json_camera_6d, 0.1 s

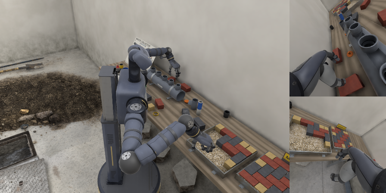R 291 273 1147, -2 83 56, 100 2 0, 54, tips 15 12 124, 24 81 126, 6 81 125, -10 40 66, -22 39 59. L 267 -201 2054, -1 84 55, -68 -41 61, 65, tips 15 -7 124, 24 -87 126, 6 -87 125, -10 -41 66, -21 -39 60. Base. Camera 1875, 2 -83 -56
{"right": {"position": [0.291, 0.273, 1.147], "rotation": [0.012, -0.563, 0.827, 1.000, 0.020, -0.001], "gripper": 0.054, "thumb": [0.015, 0.012, 0.124], "index": [0.024, 0.081, 0.126], "middle": [0.006, 0.081, 0.125], "ring": [-0.010, 0.040, 0.066], "little": [-0.022, 0.039, 0.059]}, "left": {"position": [0.267, -0.201, 2.054], "rotation": [-0.735, 0.369, -0.568, -0.678, -0.407, 0.612], "gripper": 0.065, "thumb": [0.015, -0.007, 0.124], "index": [0.024, -0.087, 0.126], "middle": [0.006, -0.087, 0.125], "ring": [-0.010, -0.041, 0.066], "little": [-0.021, -0.039, 0.060]}, "base": [0.000, 0.000, 0.000]}

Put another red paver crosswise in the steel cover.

{"right": {"position": [0.291, 0.273, 1.147], "rotation": [0.012, -0.562, 0.827, 1.000, 0.020, -0.001], "gripper": 0.054, "thumb": [0.015, 0.012, 0.124], "index": [0.024, 0.081, 0.126], "middle": [0.006, 0.081, 0.125], "ring": [-0.010, 0.040, 0.066], "little": [-0.021, 0.039, 0.059]}, "left": {"position": [0.254, -0.197, 2.094], "rotation": [-0.731, 0.375, -0.570, -0.683, -0.418, 0.599], "gripper": 0.065, "thumb": [0.015, -0.007, 0.124], "index": [0.023, -0.087, 0.125], "middle": [0.006, -0.087, 0.125], "ring": [-0.010, -0.041, 0.066], "little": [-0.021, -0.039, 0.059]}, "base": [0.000, 0.000, 0.000]}
